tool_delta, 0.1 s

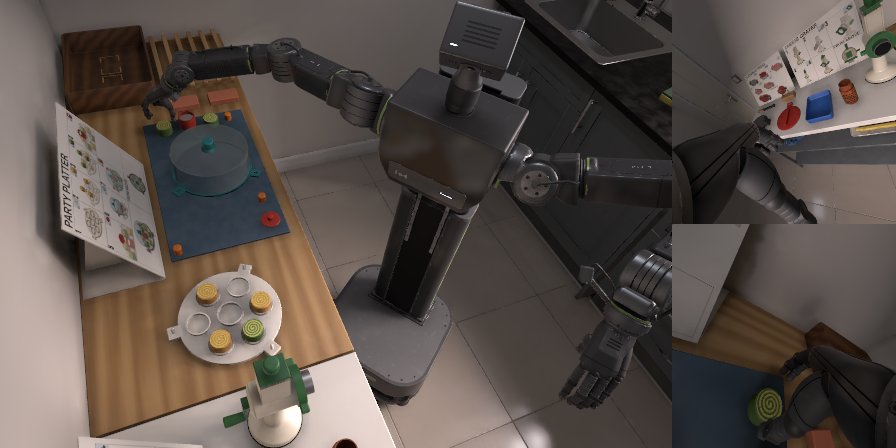R -460 981 1171, 1 100 -1, -99 1 12, 60, tips 12 3 105, 20 76 105, 6 75 106, -9 34 55, -18 33 50. L 458 750 308, 0 100 0, 52 0 85, 81, tips 13 10 103, 18 -89 104, 3 -90 105, -11 -90 102, -24 -88 86. Base. Camera 1062, 6 78 62, 100 -8 0

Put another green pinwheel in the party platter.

R487507507499499504501t500500500i500499500m500500500r500500500l501500499 L500500500 B500500500
